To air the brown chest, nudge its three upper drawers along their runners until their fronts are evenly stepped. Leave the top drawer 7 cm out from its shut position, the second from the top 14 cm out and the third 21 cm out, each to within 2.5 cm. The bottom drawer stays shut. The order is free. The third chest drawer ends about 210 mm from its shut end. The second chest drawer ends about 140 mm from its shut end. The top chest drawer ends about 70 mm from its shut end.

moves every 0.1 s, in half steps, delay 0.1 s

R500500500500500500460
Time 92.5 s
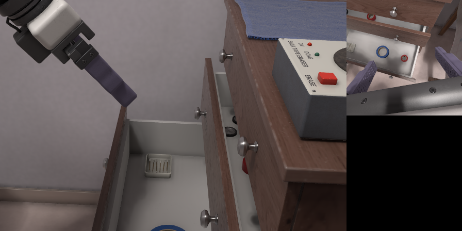C530 R489557372559578520543491410110e457509450

R504504511502502501460
R510508530503504500460
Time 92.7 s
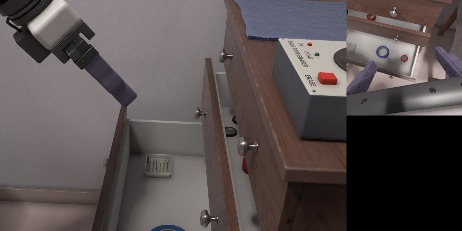C530 R489558372559578521542492410110e457509451

R520516557504506501500
R527522580507508500460
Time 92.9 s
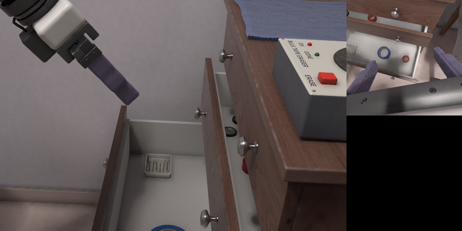C530 R491559377559578520541493409090e454512456

R534528598509508502470
R537530605510510503500
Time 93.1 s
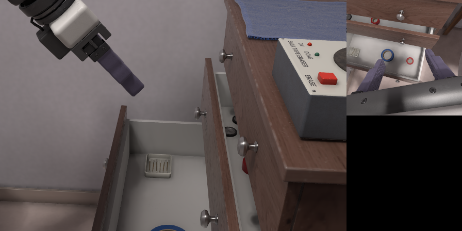C530 R494562387560577521538496408061e447516464

R538530606510510503500e412536574
R538530606512512501500e409532565
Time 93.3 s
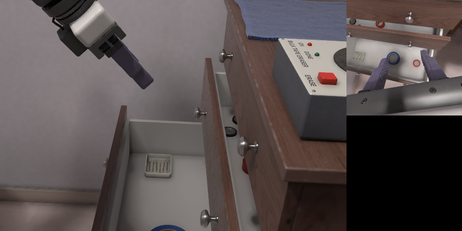C530 R498565397559577522534500406060e439520472

R539528609512512501500e408530556
R539528609510512500500
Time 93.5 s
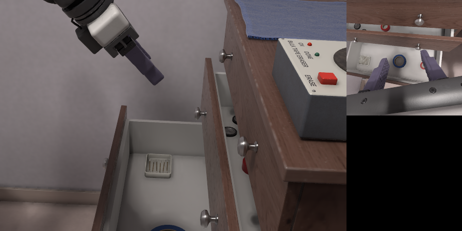C530 R502568408560577522530504405060e429523478

R537530607510510500500
R538530606512510501500
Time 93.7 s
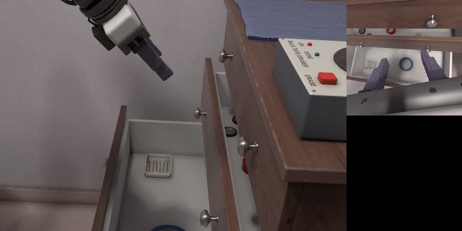C530 R506571419561576523527507404060e421527482

R538530606510510503500
R540528607509512502500
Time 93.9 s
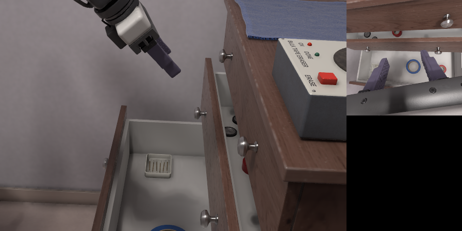C530 R510574430561576523523511403060e415530484

R537528607510512500500
R539528609512510501500e457516511
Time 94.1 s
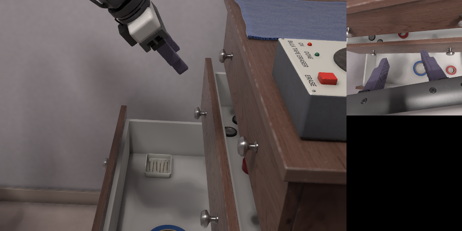C530 R514577441562575523519514403060e409533486

R538530606512510501500e468510506
R540530607512510501500
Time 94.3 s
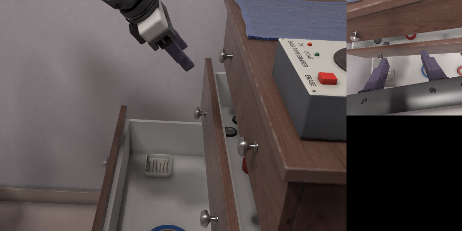C530 R518580451562575524516518403060e405533487

R537530607510512500500
R537528607510512500500
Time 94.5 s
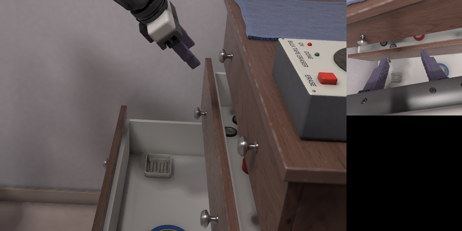C530 R522583462563574524512522403060e403535487

R537528607510510500500
R540528607512510501500
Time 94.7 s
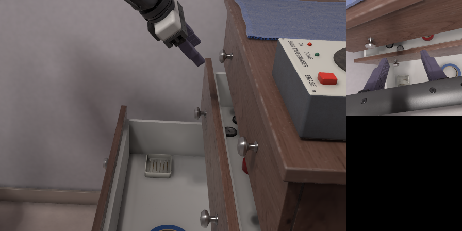C530 R525586473563573525508525404060e402537488

R541528605512510501500
R540528604512510501500
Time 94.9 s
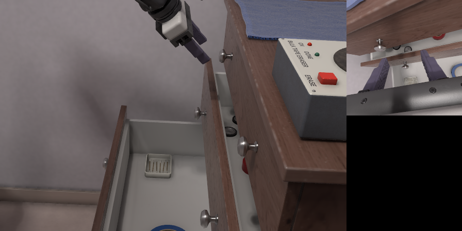C530 R530589484564573525504529404060e403539488

R532524591509510502500
R526518572507508500500
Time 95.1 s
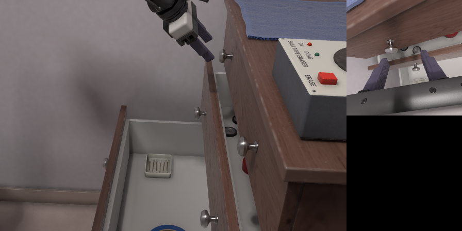C530 R533592493564572525501532405060e405540487

R517510545
R507506520503502500500
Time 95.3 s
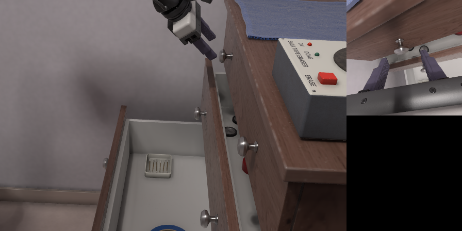C530 R535593499565572525499534406060e406542487

R502500504
hold
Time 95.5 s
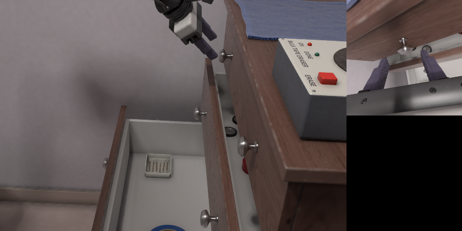C530 R535593499565572525498534406060e407542487

hold
hold
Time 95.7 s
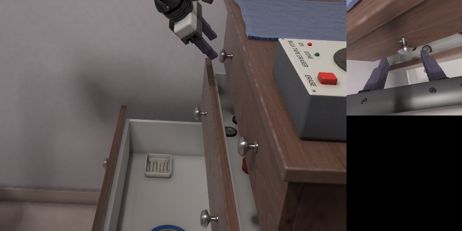C530 R535593499565572525499535406060e407542487

R503502500500500500492
R512510504
R524522508
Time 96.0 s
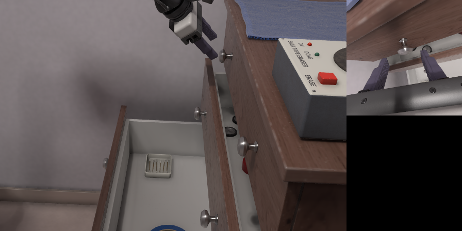C530 R535593499565572525499535406060e407542487

R533530512
R535532513e538516493
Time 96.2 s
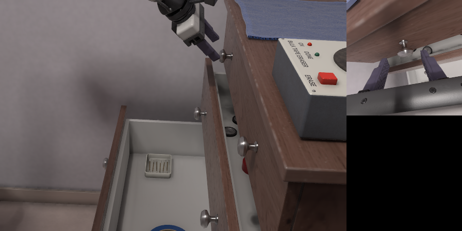C530 R538596500565572525498534406053e411544487

R532528511e533512492
R524522508
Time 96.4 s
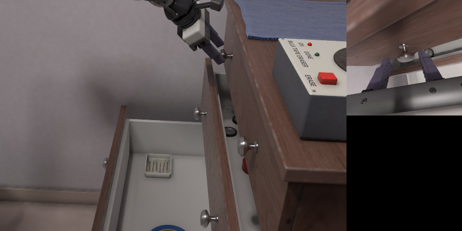C530 R542599502565572525498534406052e414545486

R514514505
hold
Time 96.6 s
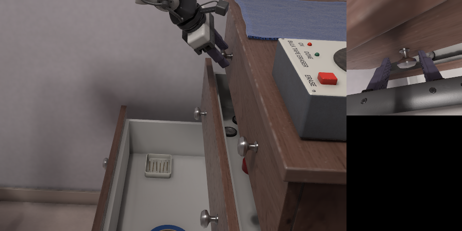C530 R544601502565572525498534406052e416546485

hold
R499498502500500500460
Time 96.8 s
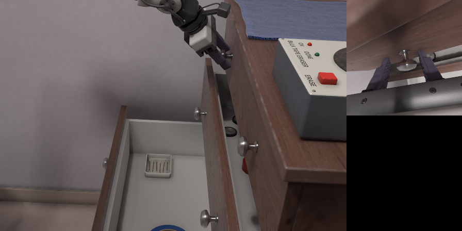C530 R544602502565572525498534406052e416546485

R500500500500500500460
R502500501500500500460
hold
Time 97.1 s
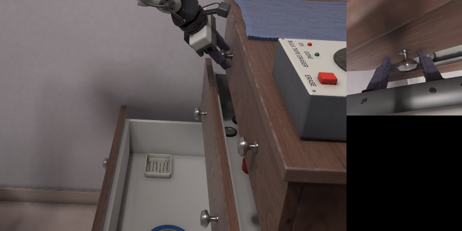C530 R544601502565572525498534406052e416546485

R500500500500500500460
R498498506500498500464
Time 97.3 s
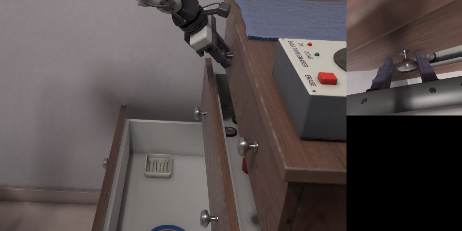C530 R545602501565572525498534406034e417546485

hold
hold
hold
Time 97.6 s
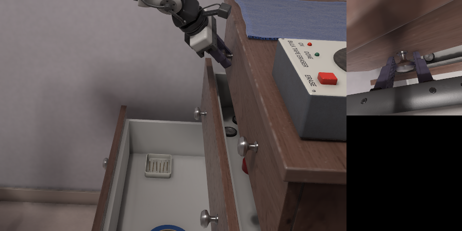C530 R545602501564572525498534406034e417546485

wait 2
R487498508
R474498505
R451498506
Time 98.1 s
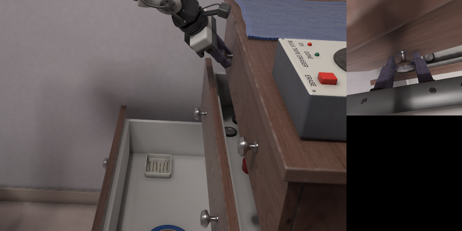C530 R545602501565572524498534406034e416547485

R426500505
R412500504
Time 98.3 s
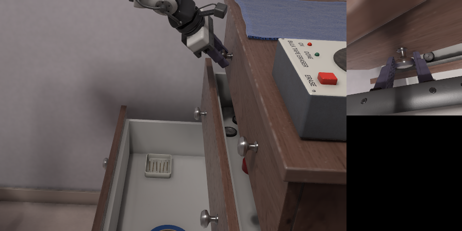C530 R541602502566571525499534406034e411547487

R498498499500500500500
hold
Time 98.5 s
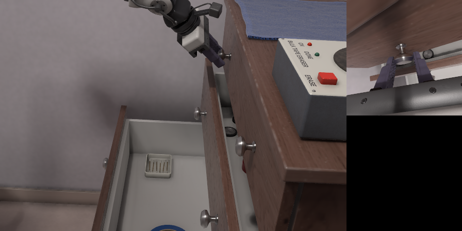C530 R541602502566571524499534406034e411547486

hold
hold
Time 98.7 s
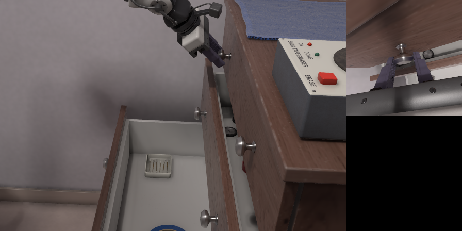C530 R541602502566571524499534406034e411547486

R497498500
R500498500500500500512
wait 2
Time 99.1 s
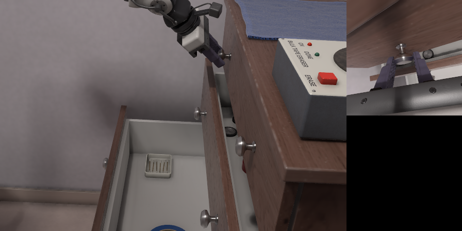C530 R541602502566571524499533406034e412547486

hold
hold
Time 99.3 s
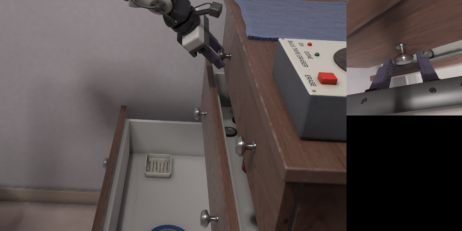C530 R541601502566571524499534406046e412547486

R503500500502500501500
R510500500502498504500
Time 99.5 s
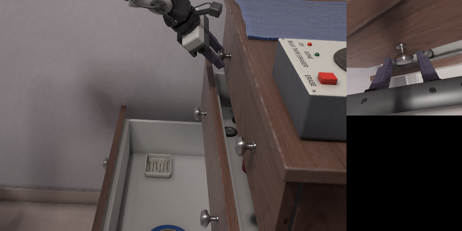C530 R541601502566571525499534406046e412547486

R516500499
R517500500
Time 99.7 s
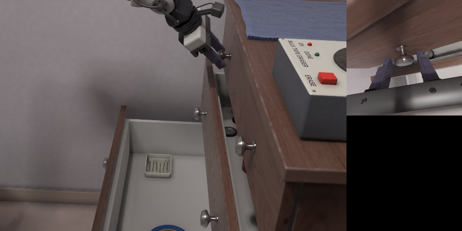C530 R542601501565572526499534406046e414546486

R509500502
hold
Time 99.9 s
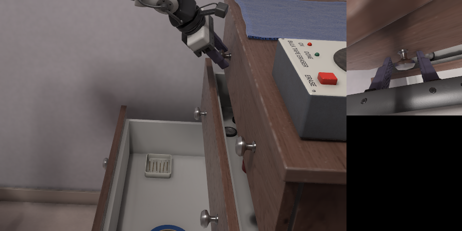C530 R543601502565572526499534406046e415547486

R500500500500500500460
R500500500500500500460
R500500500500500500460
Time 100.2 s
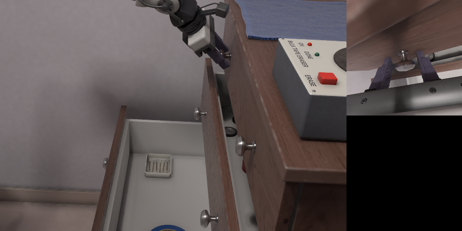C530 R543601502565572526499534406045e415547486

R500500500500500500461
hold
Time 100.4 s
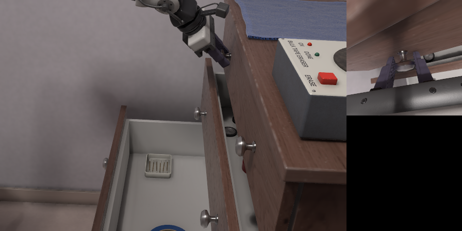C530 R543601501565572526499534406034e415547486

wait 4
R496500502
R492500501
R486500502
R482500501
